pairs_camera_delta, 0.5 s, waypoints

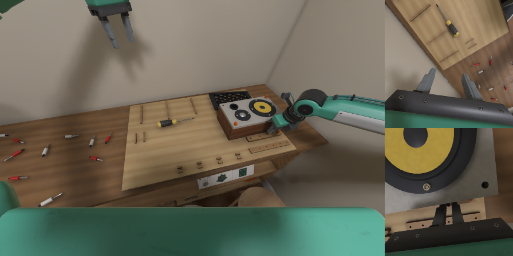R 380 13 612, -5 46 89, 97 -18 15, 12. L -240 -302 445, 0 64 77, -50 67 -55, 58. Base. Head 0 50. Camera 538, 0 -63 -77

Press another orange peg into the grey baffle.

R: position x=-23 y=-72 z=-69 rotation rx=+0.1 ry=+1.9 rz=+2.5 grip=-12 | L: position x=+0 y=+0 z=+0 rotation rx=+0.0 ry=+0.0 rz=+0.0 | base forward=+0 left=+0 turn_left=+0.0
